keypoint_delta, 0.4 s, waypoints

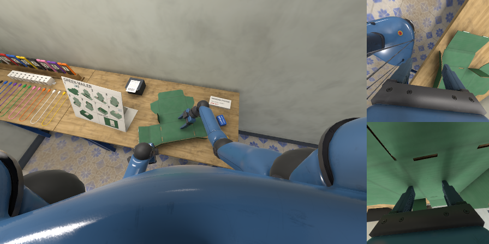R -16 859 419, -61 78 -12, 19 0 -98, 70. L -176 773 175, -4 98 17, -19 -17 97, 76. Base. Camera 879, 0 90 44, 100 0 0

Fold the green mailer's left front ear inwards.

R497513497501500505502500497 L494502501500501498500500498 B500500500
